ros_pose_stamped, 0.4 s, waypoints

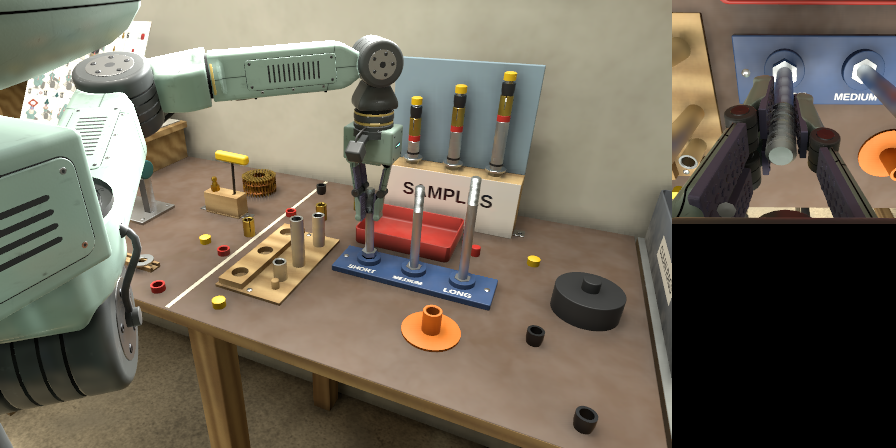R 754 -54 876, 0 0 -100, 1 -100 0, 14. Base. Camera 66 -329 1236, 79 39 -47, 44 -90 -1
pose: {position: {x: 0.7544, y: -0.0537, z: 0.8762}, orientation: {x: -1.000, y: -0.005, z: 0.002, w: 0.002}}
gripper: {position: 0.0135}
base: {forward: 0.0000, left: 0.0000, turn_left: 0.000}

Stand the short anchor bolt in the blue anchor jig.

pose: {position: {x: 0.7534, y: -0.0537, z: 0.8658}, orientation: {x: -1.000, y: -0.005, z: 0.002, w: 0.002}}
gripper: {position: 0.0000}
